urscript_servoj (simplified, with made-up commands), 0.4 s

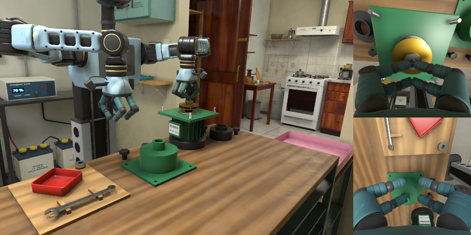R joints 105 58 -103 99 -83 88 46, 493 -280 1051, 2 0 -100, -99 10 -2, 19, tips 19 -18 109, 19 18 109, -19 18 109, -19 -18 109. L joints 100 33 -94 103 -82 89 -21, 449 88 1060, 0 0 -100, 0 -100 0, 4, tips 18 10 108, 19 -10 109, -19 -6 108, -19 6 107. Torso joints 752. Base. Camera 1072 -701 1253, -63 74 -25, 76 65 3
right: servoj([1.8317, 1.0123, -1.7984, 1.7302, -1.4528, 1.5321, 0.8021])
right: rq_move(211)
right: set_thumb([0.019, -0.018, 0.109])
right: set_index([0.019, 0.018, 0.109])
right: set_middle([-0.019, 0.018, 0.109])
right: set_ring([-0.019, -0.018, 0.109])
left: servoj([1.7463, 0.5826, -1.6451, 1.7981, -1.4266, 1.5548, -0.3628])
left: rq_move(246)
left: set_thumb([0.018, 0.010, 0.108])
left: set_index([0.019, -0.010, 0.109])
left: set_middle([-0.019, -0.006, 0.108])
left: set_ring([-0.019, 0.006, 0.107])
set_torso([0.752])
set_base([0.000, 0.000, 0.0000])

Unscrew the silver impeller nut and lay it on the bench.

right: servoj([1.9655, 0.8502, -1.7267, 1.8637, -1.2889, 1.6277, 1.1017])
right: set_index([0.019, 0.018, 0.110])
right: set_middle([-0.019, 0.017, 0.108])
right: set_ring([-0.019, -0.017, 0.109])
left: servoj([1.7727, 0.5010, -1.6864, 1.7142, -1.3988, 1.5249, 0.7668])
left: rq_move(255)
left: set_thumb([0.018, 0.005, 0.105])
left: set_index([0.019, 0.000, 0.101])
left: set_middle([-0.019, 0.002, 0.103])
left: set_ring([-0.019, -0.001, 0.102])
set_base([0.000, 0.000, -0.0004])
